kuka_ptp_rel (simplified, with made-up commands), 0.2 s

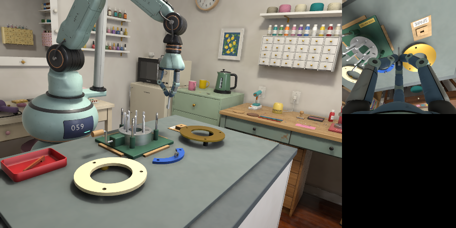R joints -19 22 97 -3 56 -20, 472 156 184, 0 -2 -100, 76 65 -1, 4, tips 0 -10 146, 9 5 147, -8 5 147. Torso joints 310. Base. Camera 1036 -553 334, -59 76 -25, 78 63 7

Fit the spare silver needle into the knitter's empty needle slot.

PTP_REL {A1 3.03, A2 -1.42, A3 0.41, A4 -0.10, A5 1.22, A6 19.71}
GRIP(0.0)
